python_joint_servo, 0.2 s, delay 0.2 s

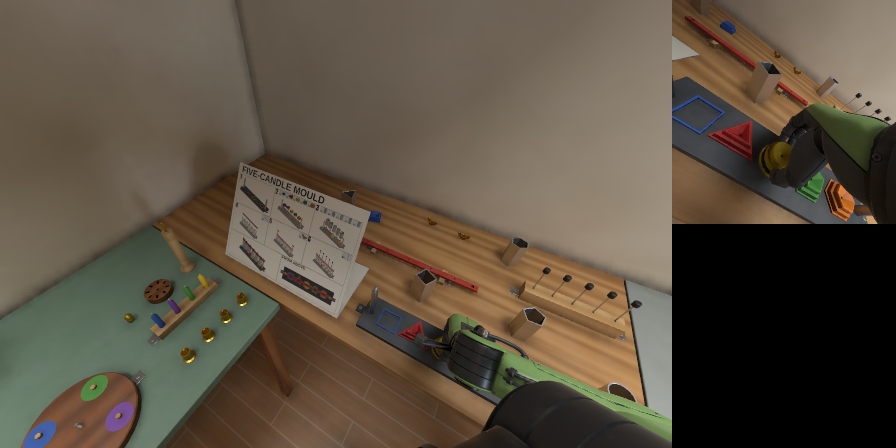R joints -40 53 137 -84 93, 277 -367 823, 2 0 -100, 60 -80 1, 42, tips 15 18 124, 24 75 125, 6 75 125, -10 42 56. Torso joints 703. Base. Camera 127 -31 1463, 67 -27 -69, -37 -93 0
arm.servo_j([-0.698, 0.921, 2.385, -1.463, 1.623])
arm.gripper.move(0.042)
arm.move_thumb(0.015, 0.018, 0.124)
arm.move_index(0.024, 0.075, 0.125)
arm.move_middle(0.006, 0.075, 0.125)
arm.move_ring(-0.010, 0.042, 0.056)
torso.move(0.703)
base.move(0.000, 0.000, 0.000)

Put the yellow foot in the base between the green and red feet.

arm.servo_j([-0.702, 0.926, 2.385, -1.458, 1.628])
arm.gripper.move(0.027)
arm.move_thumb(0.016, 0.032, 0.122)
arm.move_index(0.023, 0.067, 0.124)
arm.move_middle(0.006, 0.067, 0.123)
arm.move_ring(-0.010, 0.042, 0.057)
torso.move(0.702)
